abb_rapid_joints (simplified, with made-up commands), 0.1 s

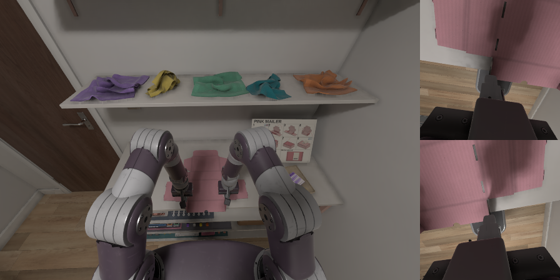R joints -16 35 30 103 0 13 16, 390 -94 88, 0 0 -100, 1 -100 0, 0. L joints -11 31 34 104 0 10 11, 381 124 89, 0 0 -100, 0 -100 0, 0. Torso joints 778. Base. Camera 25 -1 858, 72 -1 -70, -1 -100 0
T_ROB_R: MoveAbsJ [-16.2,34.7,29.8,102.9,-0.3,12.7,15.6], v10, fine, tool0;
T_ROB_R: g_MoveTo 0.0;
T_ROB_L: MoveAbsJ [-11.5,31.1,34.0,104.2,0.3,10.4,11.4], v10, fine, tool0;
T_ROB_L: g_MoveTo 0.0;
Set_torso [778.0];
Set_base [0.0,0.0,0.0];

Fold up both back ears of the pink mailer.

T_ROB_R: MoveAbsJ [-12.8,37.4,27.7,98.6,-0.2,16.4,12.2], v200, fine, tool0;
T_ROB_L: MoveAbsJ [-8.1,33.9,31.6,99.7,0.4,14.5,8.0], v200, fine, tool0;
Set_base [0.0,0.1,0.0];
